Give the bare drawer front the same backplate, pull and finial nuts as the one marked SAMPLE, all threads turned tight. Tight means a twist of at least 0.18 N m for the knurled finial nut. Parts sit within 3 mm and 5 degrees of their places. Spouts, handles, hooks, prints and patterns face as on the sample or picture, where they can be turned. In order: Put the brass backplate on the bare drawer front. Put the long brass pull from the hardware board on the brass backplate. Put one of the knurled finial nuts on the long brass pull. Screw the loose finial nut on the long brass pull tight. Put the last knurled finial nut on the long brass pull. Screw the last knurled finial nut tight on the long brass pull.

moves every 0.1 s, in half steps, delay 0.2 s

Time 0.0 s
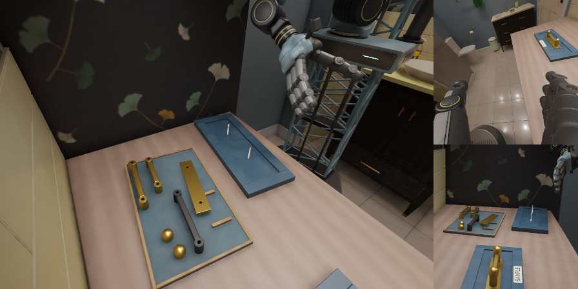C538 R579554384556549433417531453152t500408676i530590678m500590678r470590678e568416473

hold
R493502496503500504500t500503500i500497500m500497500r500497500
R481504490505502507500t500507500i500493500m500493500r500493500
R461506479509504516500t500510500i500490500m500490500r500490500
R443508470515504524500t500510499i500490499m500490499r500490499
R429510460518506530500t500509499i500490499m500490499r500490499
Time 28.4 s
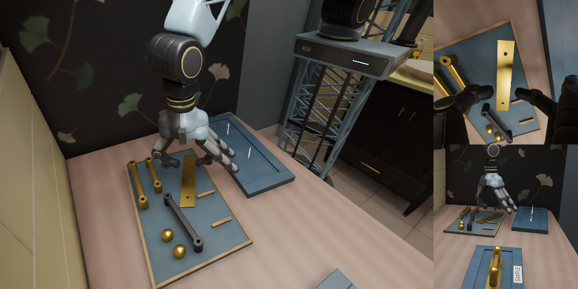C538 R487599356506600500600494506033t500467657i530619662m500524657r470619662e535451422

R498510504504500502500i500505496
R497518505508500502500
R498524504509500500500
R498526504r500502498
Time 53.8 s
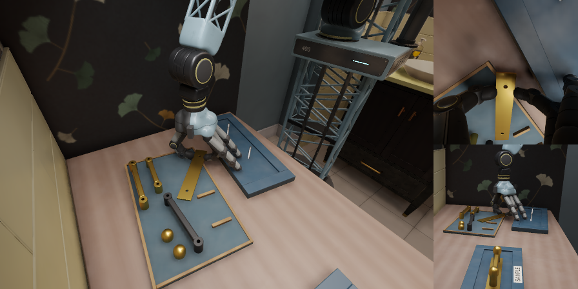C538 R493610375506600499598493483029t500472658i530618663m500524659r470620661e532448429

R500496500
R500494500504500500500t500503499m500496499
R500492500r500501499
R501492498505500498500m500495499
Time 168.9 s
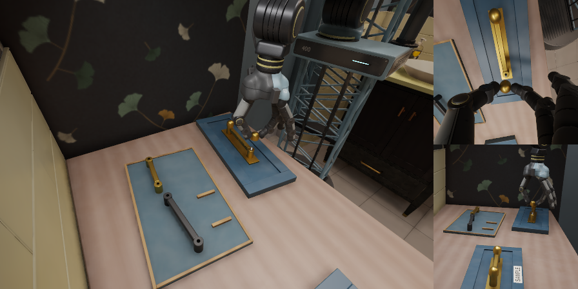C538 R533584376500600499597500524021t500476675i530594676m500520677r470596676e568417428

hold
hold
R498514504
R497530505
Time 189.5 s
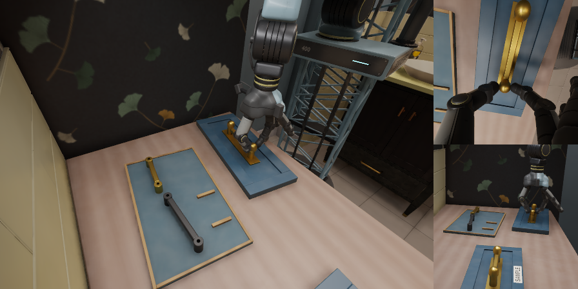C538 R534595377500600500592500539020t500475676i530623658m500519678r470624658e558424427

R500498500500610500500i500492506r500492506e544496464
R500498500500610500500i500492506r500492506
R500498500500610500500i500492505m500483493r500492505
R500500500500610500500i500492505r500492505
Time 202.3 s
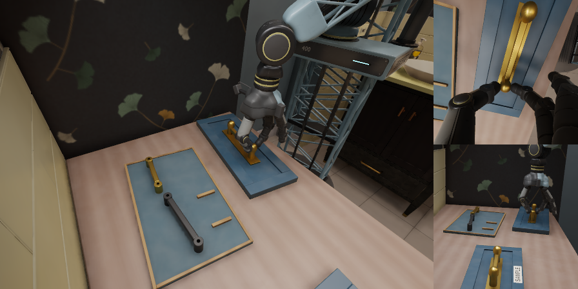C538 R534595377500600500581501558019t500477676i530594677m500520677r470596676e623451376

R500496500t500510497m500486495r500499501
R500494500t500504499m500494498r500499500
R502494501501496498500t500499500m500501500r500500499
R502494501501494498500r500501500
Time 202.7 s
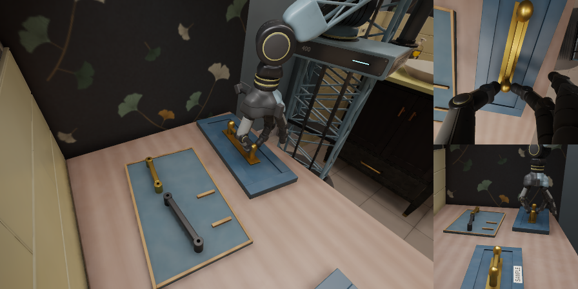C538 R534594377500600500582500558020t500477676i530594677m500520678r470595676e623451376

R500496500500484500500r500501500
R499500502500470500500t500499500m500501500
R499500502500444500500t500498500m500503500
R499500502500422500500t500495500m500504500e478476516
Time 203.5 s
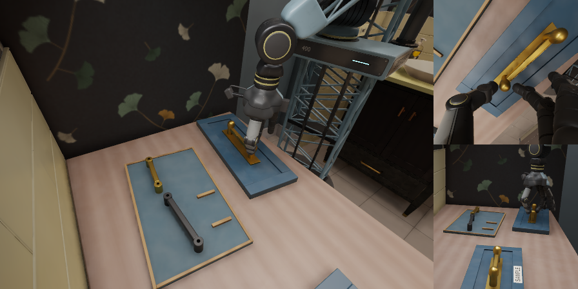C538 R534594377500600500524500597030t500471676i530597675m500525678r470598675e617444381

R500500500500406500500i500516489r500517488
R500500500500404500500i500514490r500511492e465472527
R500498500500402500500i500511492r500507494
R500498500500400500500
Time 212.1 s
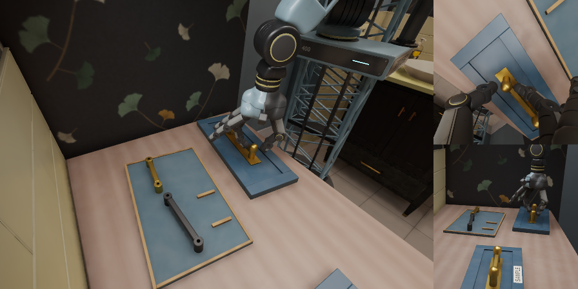C538 R534595376499600500401499516033t500471676i530625657m500527678r470624657e600432393

R500498500500390500500e457482534
R503498499500390500500
R503498499500406500500
R497500501500446500500
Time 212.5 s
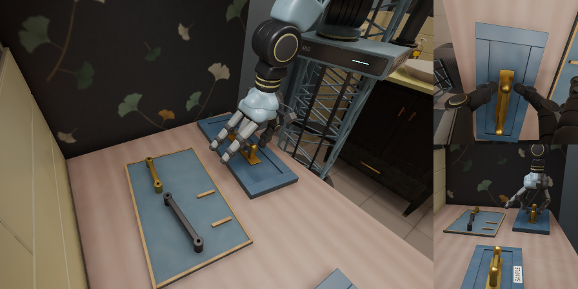C538 R535595375500600500425500434033t500471676i530625657m500527678r470624657e589426402

hold
hold
hold
hold
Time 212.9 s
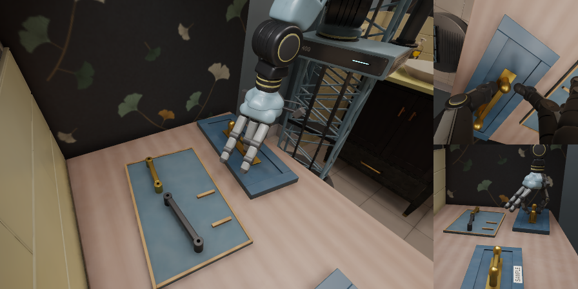C538 R535595375499600500443500418033t500471676i530625657m500527678r470624657e586425404

hold
R498502504t500503500m500497500
R494504506t500505500m500495500
Rt500505500m500495500
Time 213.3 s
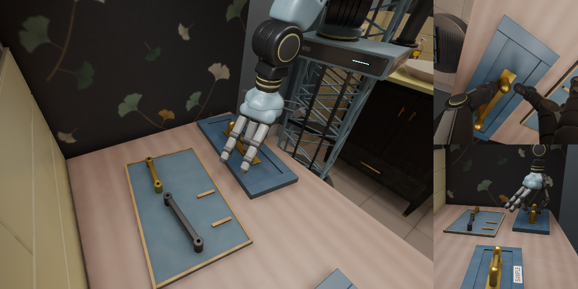C538 R535595376500600500442500418032t500472676i530625657m500527678r470624657e585426404

R497502501t500505500m500495500
Rt500505500m500495500
Rt500500499m500499500
Rt500511496i500497503m500485494r500498501
R500500500500502500500t500522491i500493506m500469485r500495504
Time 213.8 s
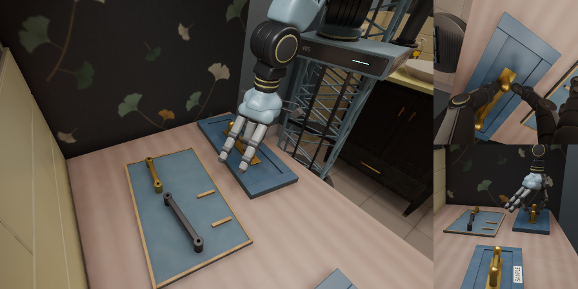C538 R534595376500600500442500419022t500476676i530625657m500521679r470624657e585426404

R500502500t500530486i500493506m500459477r500493506
R500502500500504500500i500492506r500492506
R500502500500506500500i500492506m500459478r500492506
R500502500500510500500i500492506r500492506
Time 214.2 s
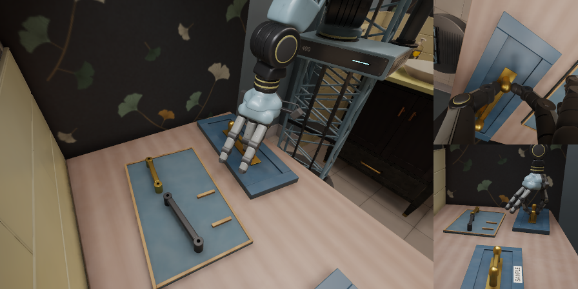C538 R534596376500600500441500420018t500478675i530617663m500519677r470617663e585426404

R498504499500518500500i500492505r500492505
R498504499500528500500i500492505r500492505
R500504500500542500500i500492505r500492505e517510484
R500504500500550500500i500492505r500492505
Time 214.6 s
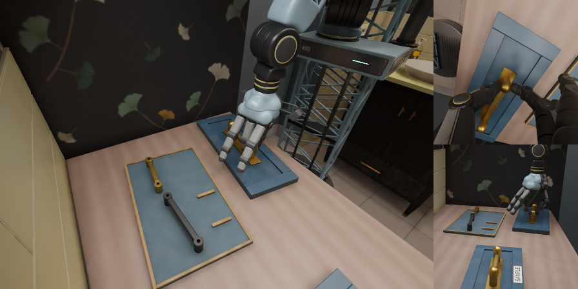C538 R534596376500600500431500427017t500478675i530607670m500519677r470607670e586427403

R498504499500554500500
R498504499500552500500
R498504499500536500500
hold
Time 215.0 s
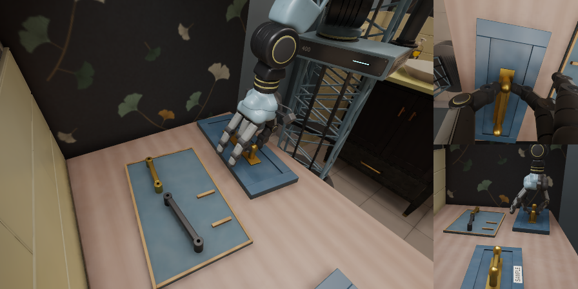C538 R534596377500600500411500455017t500479675i530600675m500519677r470600675e590428400

hold
hold
R498504499500540500500e520512479
R498504499500574500500
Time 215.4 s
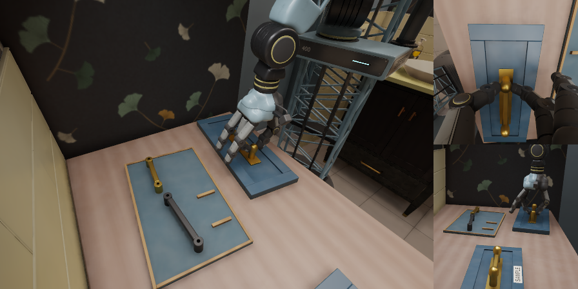C538 R534596377500600500408500461017t500479675i530599675m500519677r470599675e590428400

R499504497500562500500
R498504499500528500500
R498504499
hold
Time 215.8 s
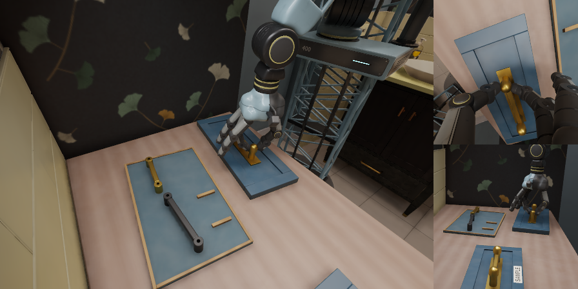C538 R534596377500600500400500494017t500479675i530599675m500519677r470599675e595430396

hold
R498504499500530500500
R498504499500552500500
R498504499500544500500
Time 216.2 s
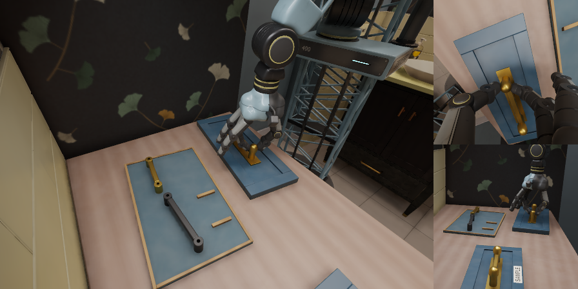C538 R534596377500600500400500500017t500479675i530599675m500519677r470599675e596431395

hold
hold
R498504499501504498500
hold
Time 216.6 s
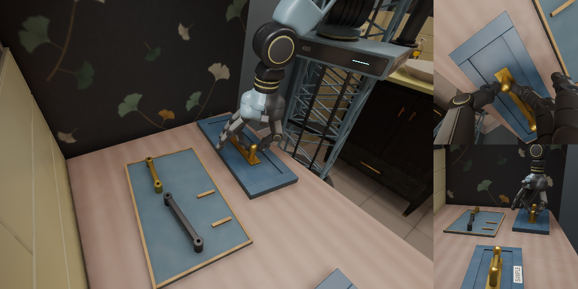C538 R534596376499600500402500518017t500479675i530599675m500519677r470599675e598432394

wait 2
Rt500514495m500478491
Rt500499500m500499500
Rm500500501
Rm500501500
R499502502t500500499
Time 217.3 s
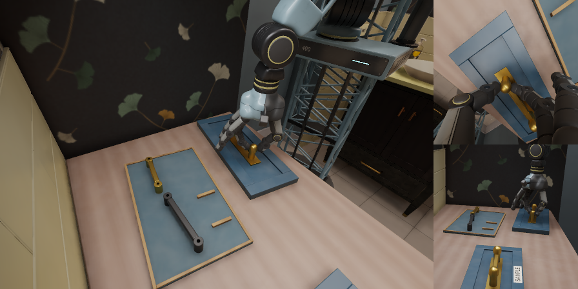C538 R534596376500600500402500518020t500477675i530599675m500520678r470599675e598432393

R499496502m500500499
R499484502t500496500i500502499m500504500r500502499
R500466500t500491501i500513492m500510500r500513492
R502438501499500502500t500486500i500519488m500513500r500515491
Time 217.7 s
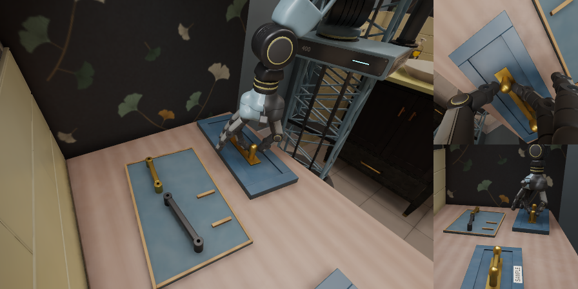C538 R534596376500600500402500519023t500475675i530599675m500522678r470599675e598431394

R505416507495500504500t500487500i500518487m500512500r500514491e549446544
R518402521487500511500t500488500i500511491m500511500r500511492e570428564
R530400534479500518500t500489500i500507494m500511500e583418583
R533408540475500521500t500491500i500505496m500509500r500505495e575416597
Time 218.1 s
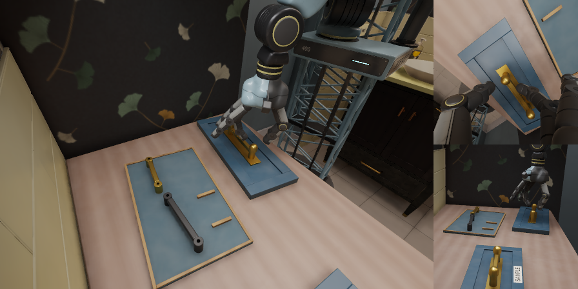C538 R534583377498600497402498520050t500462675i530618663m500535678r470615665e607421403

R531424539475500521500r500505496e556424603
R522446532481500515500i500501499r500505496e531442591
R517464523488500510500e512458572
R508482511494500506500r500504496
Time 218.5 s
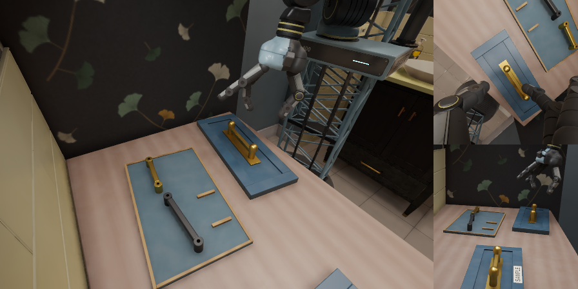C538 R541565384484597480403488521069t500453675i530625657m500545678r470619662e619405423

Ri500501499
hold
hold
hold
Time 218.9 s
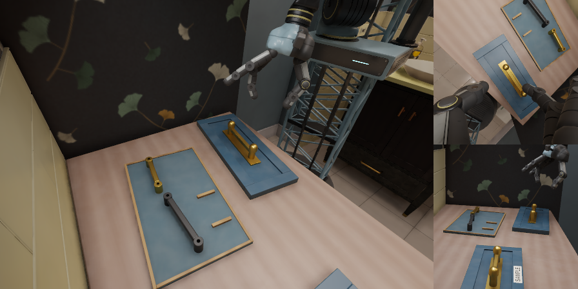C538 R542562387480595477403485521070t500452675i530624657m500545678r470624657e619402428

hold
hold
hold
hold
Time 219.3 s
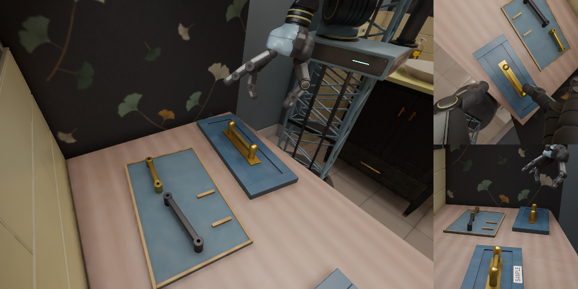C538 R542562386481595477403485521070t500452675i530625657m500545678r470624657e619402428

hold
hold
hold
hold
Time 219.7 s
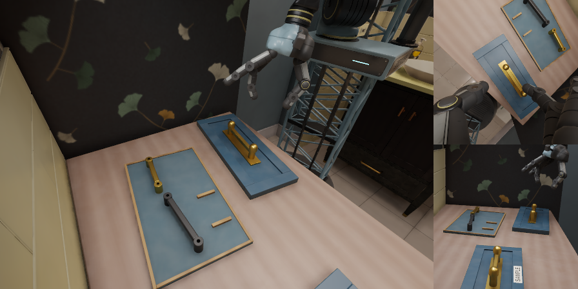C538 R542562386481595477403485521070t500452675i530625657m500545678r470624657e619402428

done
